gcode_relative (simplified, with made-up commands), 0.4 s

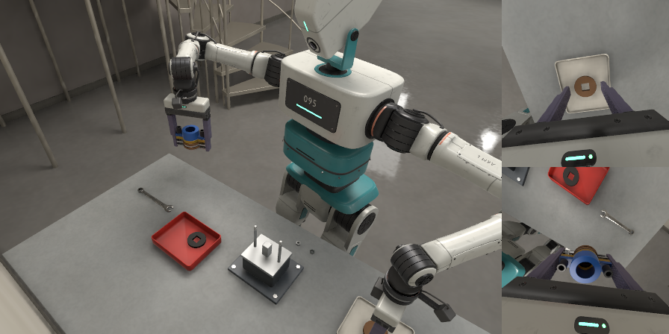R 401 -261 1050, 0 0 -100, 61 -79 0, 100. L 328 456 883, 0 0 -100, 97 24 0, 76. Base. Camera 791 551 1671, -48 -61 -63, -79 61 1

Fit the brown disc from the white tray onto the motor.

T1 G91 G1 X0.0 Y0.0 Z0.0 A0.0 B0.0 C0.0 S89.8
T2 G91 G1 X0.3 Y-0.2 Z-14.0
